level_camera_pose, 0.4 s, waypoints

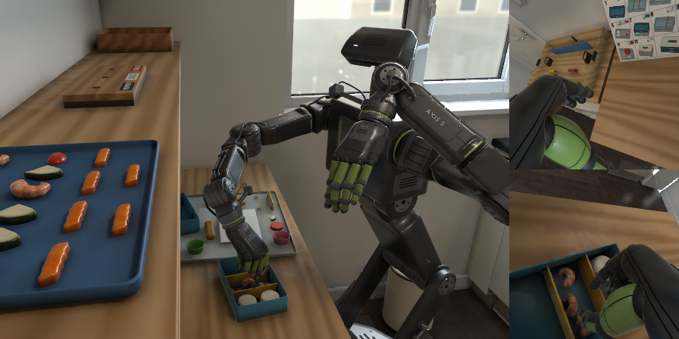R -11 675 903, -11 99 7, 82 13 -55, 15, tips 15 26 124, 15 69 125, 7 43 70, -10 41 62, -21 39 56. L 177 365 736, 1 100 0, 64 0 77, 96, tips 15 12 123, 21 -106 124, 4 -106 125, -13 -107 122, -28 -104 102. Base. Camera 740, 0 40 92, 100 0 0
R497669476489599507582513445015t500500500i500500500m500500500r500500500l500500500 L544591434501600500564500577096t500500500i500500500m500500500r500500500l500500500 B500500500

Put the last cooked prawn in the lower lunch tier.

R497666476489599507582513445015m500500502r500500502l500500502
